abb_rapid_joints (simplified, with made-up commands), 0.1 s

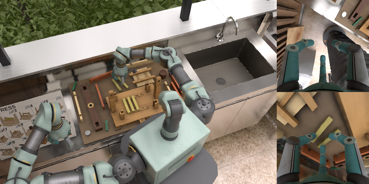R joints 87 21 -102 63 -111 88 97, 623 -147 63, 3 6 -100, -17 98 5, 39, tips 0 -29 146, 23 13 146, -23 13 146. L joints 122 72 -94 129 -113 131 -37, 324 338 307, 0 0 -100, 65 -76 0, 56, tips 0 35 147, 31 -18 147, -31 -18 147. Torso joints 404. Base. Camera -245 350 1352, 46 -34 -82, -59 -81 0
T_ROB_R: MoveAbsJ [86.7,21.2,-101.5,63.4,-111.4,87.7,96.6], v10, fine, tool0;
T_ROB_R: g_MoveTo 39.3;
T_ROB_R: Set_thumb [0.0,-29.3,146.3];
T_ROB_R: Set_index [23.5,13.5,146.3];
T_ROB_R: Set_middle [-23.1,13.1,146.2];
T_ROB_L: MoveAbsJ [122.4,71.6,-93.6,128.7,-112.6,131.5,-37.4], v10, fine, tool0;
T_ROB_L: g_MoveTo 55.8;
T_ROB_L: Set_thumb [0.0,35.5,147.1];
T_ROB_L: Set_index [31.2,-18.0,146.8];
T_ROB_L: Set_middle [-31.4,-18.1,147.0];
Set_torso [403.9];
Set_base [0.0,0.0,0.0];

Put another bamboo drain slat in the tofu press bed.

T_ROB_R: MoveAbsJ [85.9,19.4,-103.1,60.0,-112.5,89.9,101.8], v150, fine, tool0;
T_ROB_R: g_MoveTo 31.1;
T_ROB_R: Set_thumb [0.0,-24.3,145.3];
T_ROB_R: Set_index [16.5,9.4,144.3];
T_ROB_R: Set_middle [-16.1,9.1,144.2];
T_ROB_L: Set_index [31.1,-17.5,146.9];
T_ROB_L: Set_middle [-31.4,-18.0,147.0];
